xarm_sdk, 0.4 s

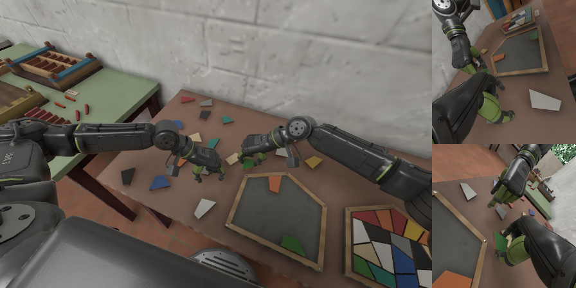R 454 17 61, 0 5 -100, -12 99 5, 21, tips 15 21 124, 15 70 125, 7 45 63, -10 42 56, -22 41 51. L 351 128 60, -12 -7 -99, -40 91 -1, 36, tips 15 -11 125, 15 -82 126, 6 -43 74, -10 -40 66, -21 -39 60. Base. Camera 95 24 604, 58 19 -79, 31 -95 0
right.set_servo_cartesian([454.3, 17.3, 61.4, 177.1, 0.4, -173.2])
right.set_gripper_position(183)
right.move_thumb(14.9, 21.5, 124.3)
right.move_index(14.7, 69.6, 125.4)
right.move_middle(6.6, 44.6, 63.3)
right.move_ring(-10.4, 42.0, 56.1)
right.move_little(-21.8, 41.4, 51.3)
left.set_servo_cartesian([350.8, 127.9, 60.4, -179.1, -8.2, -156.3])
left.set_gripper_position(321)
left.move_thumb(14.8, -11.5, 124.6)
left.move_index(15.3, -82.1, 125.6)
left.move_middle(6.4, -43.2, 74.5)
left.move_ring(-9.6, -39.9, 65.9)
left.move_little(-21.1, -38.8, 59.7)
base.move(0.0, 0.0, 0.0)

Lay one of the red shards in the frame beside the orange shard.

right.set_servo_cartesian([391.7, 13.4, 61.5, 175.9, 0.5, -147.4])
right.set_gripper_position(51)
right.move_thumb(16.0, 36.8, 121.2)
right.move_index(16.6, 55.6, 122.1)
right.move_middle(6.6, 44.7, 63.3)
right.move_ring(-10.6, 42.3, 55.7)
right.move_little(-21.3, 41.4, 51.3)
left.set_servo_cartesian([389.0, 241.5, 59.9, -179.4, -5.5, -150.1])
left.set_gripper_position(324)
left.move_thumb(15.4, -10.8, 124.6)
left.move_middle(6.4, -43.2, 74.6)
left.move_ring(-9.7, -39.9, 65.5)
left.move_little(-20.8, -38.7, 59.7)
base.move(0.1, 0.0, 0.0)
